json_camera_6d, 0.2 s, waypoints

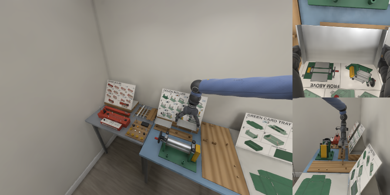R 354 217 852, 0 83 56, -91 -22 34, 152, tips 0 -92 176, 15 87 178, -15 87 178. Base. Camera 829, 0 -83 -56
{"arm": {"position": [0.354, 0.217, 0.852], "rotation": [-0.410, 0.508, -0.757, -0.912, -0.225, 0.343], "gripper": 0.152, "thumb": [0.000, -0.092, 0.176], "index": [0.015, 0.087, 0.178], "middle": [-0.015, 0.087, 0.178]}, "base": [0.000, 0.000, 0.000]}

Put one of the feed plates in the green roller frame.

{"arm": {"position": [0.353, 0.179, 0.824], "rotation": [-0.410, 0.505, -0.759, -0.912, -0.224, 0.343], "gripper": 0.142, "thumb": [0.000, -0.065, 0.184], "index": [0.015, 0.067, 0.183], "middle": [-0.015, 0.067, 0.183]}, "base": [0.000, 0.000, 0.000]}
